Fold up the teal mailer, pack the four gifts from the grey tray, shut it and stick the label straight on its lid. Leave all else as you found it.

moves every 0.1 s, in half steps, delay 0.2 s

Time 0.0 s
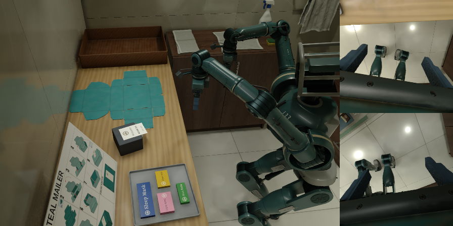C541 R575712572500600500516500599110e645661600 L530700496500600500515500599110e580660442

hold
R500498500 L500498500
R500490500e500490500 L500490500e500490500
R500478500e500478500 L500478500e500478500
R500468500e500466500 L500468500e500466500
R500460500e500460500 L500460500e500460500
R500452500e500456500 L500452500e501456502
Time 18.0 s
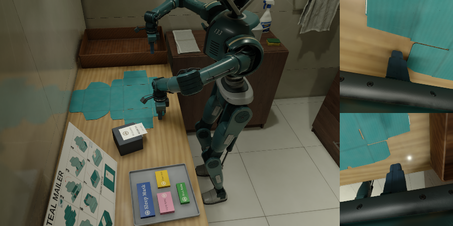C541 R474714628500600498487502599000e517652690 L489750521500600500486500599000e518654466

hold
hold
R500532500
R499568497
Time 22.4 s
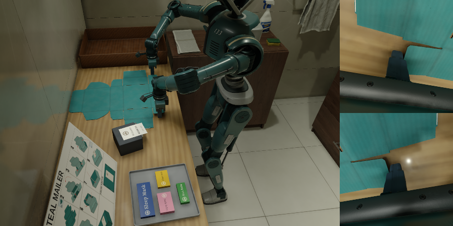C541 R474751623500600500486500599000e509666682 L488750526500600500486500599000e516654469

R503482486 L499480514
R504476484 L499476514
R503482486 L499482513
hold
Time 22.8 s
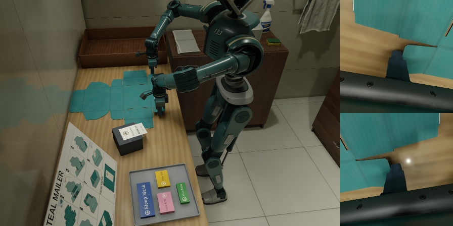C541 R474748622500600501486499599000e509665682 L488748527500600499486501599000e515653470

L500500506
hold
R500500494 L500500506
R502494490 L498494510
R501486486 L499486514
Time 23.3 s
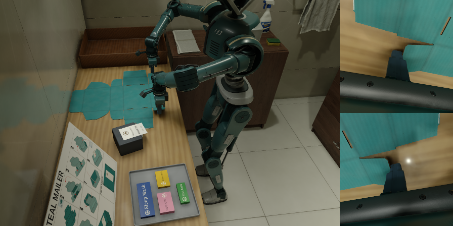C541 R474747621500600501486499599000e509664682 L488746527500600499486501599000e515652470

R505476476 L497476525
R505472470 L496472531
R506472462 L495472539
R507478455 L495478545
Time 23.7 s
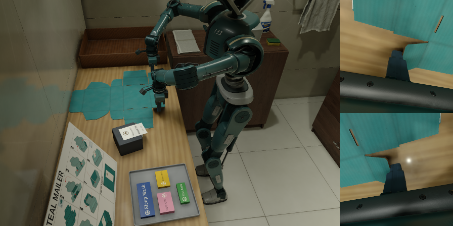C541 R475742618500600500486500599000e507663681 L487742531500600499486501599000e514650472

R508486447494500498500e478496474 L494486554506502500500
R507492445490500498500e480496475 L493492555510500502500
R508502441486500499500 L493502557514500501500
R508514441482500497500 L492514559518500503500
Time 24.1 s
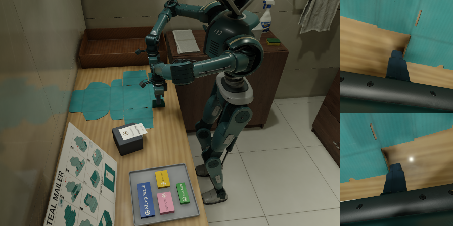C541 R476739609501600498486502599000e504662677 L486738539500600502487498599000e512649476

R508526447477500498500 L491526555523500502500
R506536453477500498500 L494536547525500503500
R506540464480500496500 L494540536520500504500
R502540473484500498500 L496538526516500502500
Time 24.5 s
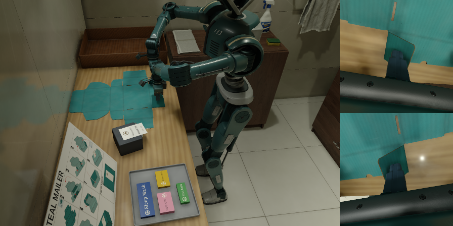C541 R478743596503598483486518597000e502667673 L484743552498598518487482597000e510656479

R502530484489500500500 L497530518510500502500
R502520494 L501520509
R507510503498500499500 L507510509
R515506510 L515508512e494496510
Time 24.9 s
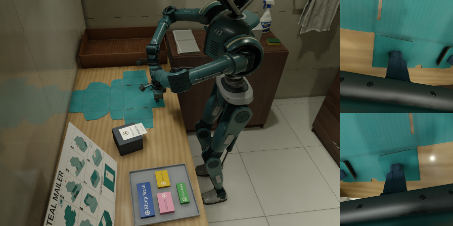C541 R478749592503597475487526596000e502671672 L484749556496597525487475596000e510662480

R528506522e515498521 L525506523501502498500e492498514
R536506529501502498500 L535506531
R541506533 L541506533
R540506531 L541508531
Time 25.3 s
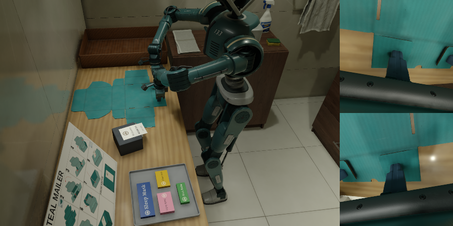C541 R483749596503597474487526596000e505670676 L488749560496597525487474596000e508661482

R533506526 L533508526
R524504522 L523504518
R513490520504500500500 L514490501496502499500
R504472527511500500500 L509472482490502498500
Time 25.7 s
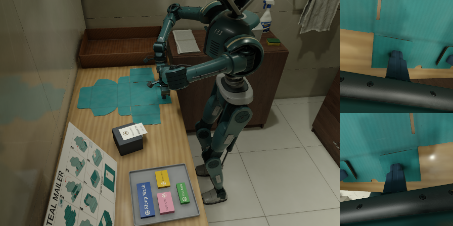C541 R489749601503596474487526596000e510670682 L494749565496597525487474596000e507662485

R495448545518500503500 L507448455484500498500
R490432565523500502500 L508434436480500496500
R481432576523500502500 L501432421478500496500
R469442580521500502500 L489442414478500496500
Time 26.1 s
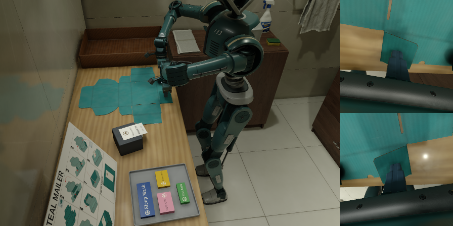C541 R489740610502599485487515598000e513664686 L496740557498599516488484598000e508653482

R436466565514500501500 L452464419484500498500e521466469
R403488546511500500500 L417488431490500498500e510488485
R382504531 L393504439492500499500e501504498
R375510524506500500500e451496455 L385512442e492518510
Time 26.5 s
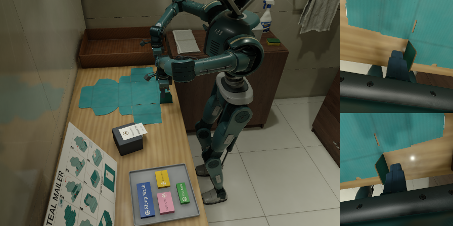C541 R476732624501600496487504599000e514659687 L487731541499600504488496599000e512646475

R376514520 L386514446496500500500e486524520
R379518517504500501500 L389518450496500500500e483526528
R387532514 L396532457
R400542508 L404540466
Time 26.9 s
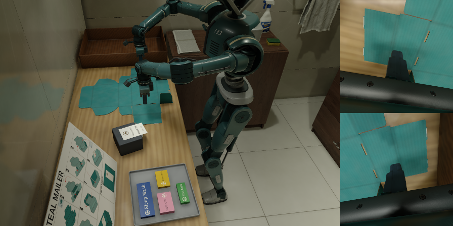C541 R450735629501600499487501599000e504660677 L463735529500600501488500599000e510650479

R423542504 L426538475
R445532502 L446528483
R470518501 L473516492
hold
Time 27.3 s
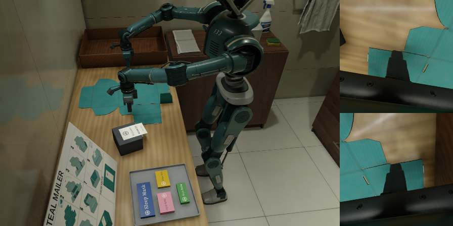C541 R433742631501600500487500599000e496665664 L447742523501600500488500599000e506659487

hold
L500500500
R498504499 L497504501
R493524495 L497524503500498500500
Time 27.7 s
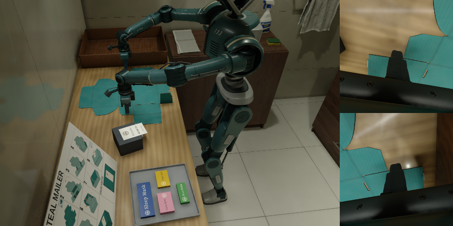C541 R432743630500600500487500599000e496666663 L446742523500600500488500599000e506660488

R491544490500498500500 L496544505
R495546490 L496546505
R497530490 L498530506
R503516488 L498514510
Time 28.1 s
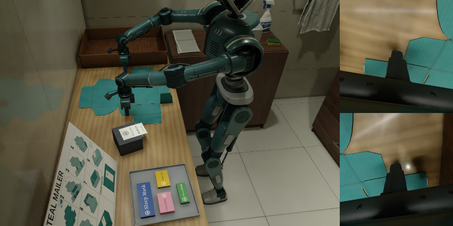C541 R431750629500600500486500599000e494670659 L445749524500600500487500599000e505664490

R501506486 L499506514
R502502484 L498502516
R502500484 L498500516
R503500488 L498500510
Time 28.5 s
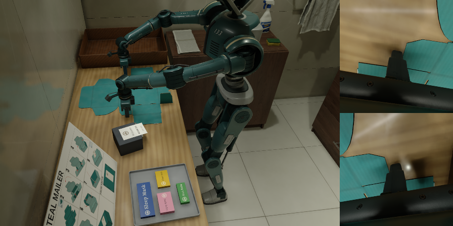C541 R431752627500600501486500599000e494671657 L445751527500600500487500599000e505666493

hold
hold
R502494490 L499494508
R501486487 L498486510
R501476487 L499476513
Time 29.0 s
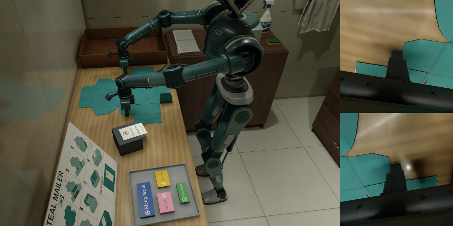C541 R431752626500600501487499599000e494671657 L445751527500600499487501599000e505666494

R502468484 L500468515
R503466482 L499466519
R502468477 L498468523
R503472475 L499472525
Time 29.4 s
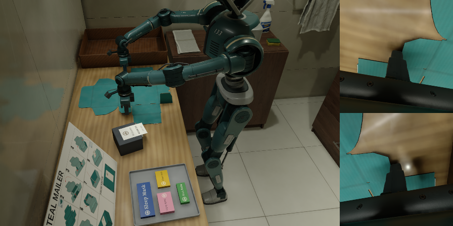C541 R431747625500600502487498599000e494668658 L445746528500600499487502599000e504663493

R502478477 L499478523
R503492488 L499492513
R500506500 L502506501
R498522516 L505522483
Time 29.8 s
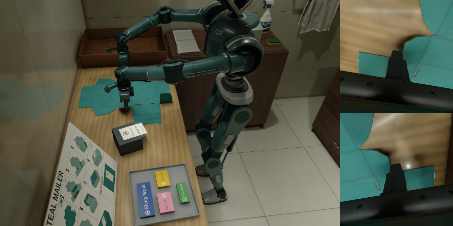C541 R432742623500600502487498599000e493666658 L444741530500600499486501599000e504660494

R495532528 L505534472
R497542525 L502542477
R498544510 L502542490
R500530496 L500528504
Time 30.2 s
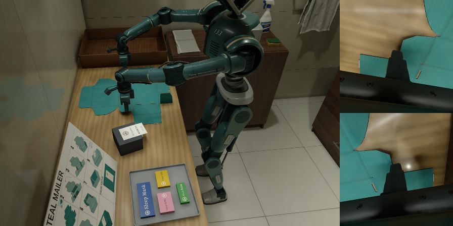C541 R431745625500600501486500599000e494667659 L445745527500600500487500599000e505662492

R502510490 L498510510
R503494486 L497496514
R503488486 L499490514
R501482486 L499482514
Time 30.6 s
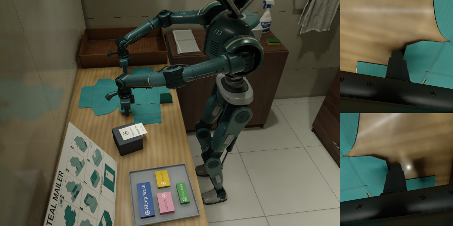C541 R431751625500600500486500599000e494670657 L445750527500600500487500599000e505666493

R501478486 L500476517
R501484487 L499482514
hold
R500500494
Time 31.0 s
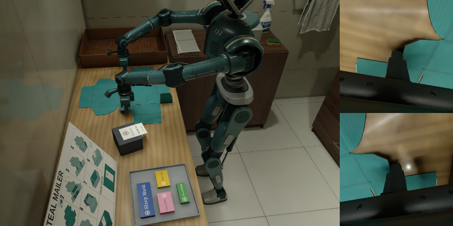C541 R431748624500600501487499599000e494669658 L445747529500600499487501599000e504664494

hold
R500500494 L500500506
R502496490 L500494511
R501488486 L499486514
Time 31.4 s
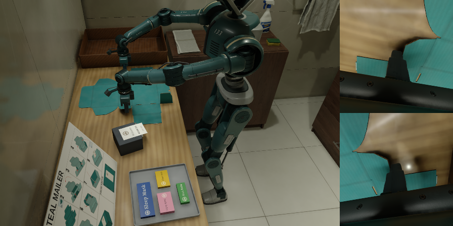C541 R431747624500600501487499599000e494668658 L445746529500600499487501599000e504663494

R502478477 L499478525
R504470469 L496472533
R507472460 L497472542e492480525
R508478454498500499500 L494478547502500501500
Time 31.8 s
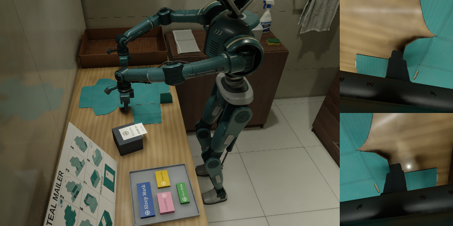C541 R432743621500600501487499599000e493666657 L444742531500600499487501599000e504661495

R508488447494500498500 L494488554506500500500
R507492445490500498500 L493494555510500502500
R507502443484500498500 L493504557514500501500
R508514441480500496500 L493514557519500501500
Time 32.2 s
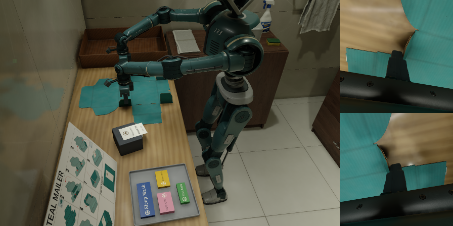C541 R433739612501600498487502599000e492665654 L443738541500600502487498599000e502660501

R507526449480500496500 L491526555523500502500
R508534454477500498500 L492536546522500504500
R506540464479500498500 L494540536520500504500
R505540472484500498500 L497538529516500502500
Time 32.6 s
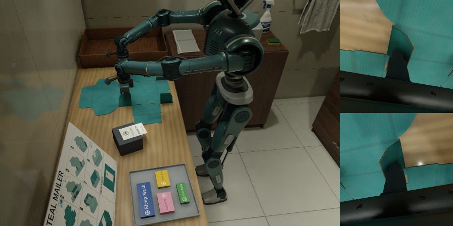C541 R435742600503599485487516598000e492670652 L441742553498599516487484598000e502666505

R502532484490500498500 L497530518510500502500
R500518494 L498518506
R500494506504500501500 L501496492497500501500
R498472521510500502500 L504472478490500498530
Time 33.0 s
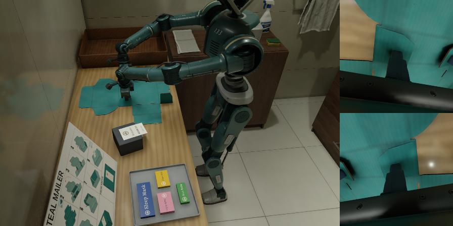C541 R435749595504597474487526596000e492675650 L441749558497597525487475596000e503671507

R496448543518500503500 L505448455483500493500
R498432566525500503500 L507432438480500490500
R505428581529504503500 L509430428480502486500
R516432586527512502500e513440550 L509436433481502482500
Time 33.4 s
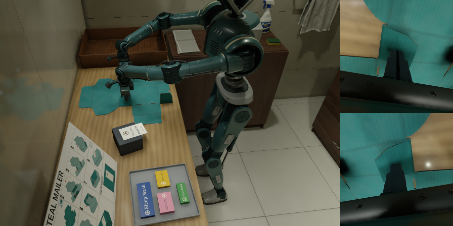C541 R435742601502599483487517598000e492668654 L442742551499598517487483598012e502664503

R539442576519528501500e526450566 L501454470484502481500
R558452559511542500500 L493472512488502482500
R557466542504542500500 L491486533492500486500
R543476528501534498500 L495494530495500490500
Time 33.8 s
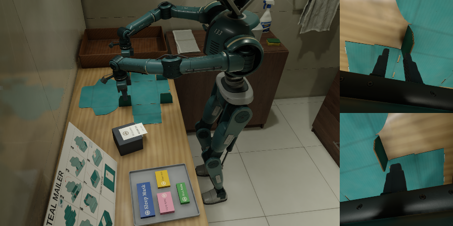C541 R441729617500600499501501600000e497658668 L442730542511599505487496599030e501660509

R523488511501520498500 L497498514
R510496502
L498500499
hold
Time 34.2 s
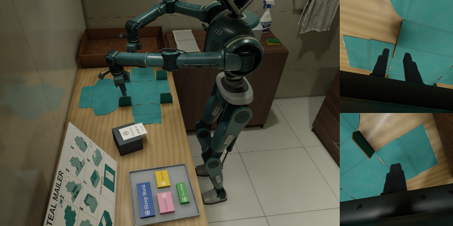C541 R448724622500600500521500598000e501656673 L441729547518598502487500599030e502662521

hold
L499510497506500500500
L500522494510500502500
L503536493510500502500
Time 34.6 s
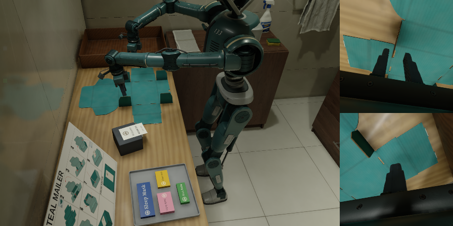C541 R448724622500600500521500598000e501656673 L441729547517598502487500599030e501662520

L505544498508500501500
L506542502
L504530501502500501494
L502516501
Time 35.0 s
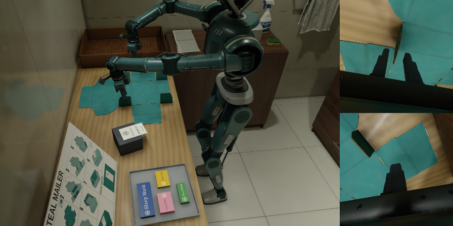C541 R448724622501600500521500598000e501656673 L442736546517598509487493599030e502666516

L500506500500500500494
L500500500
L502500501500500500494
L500498500
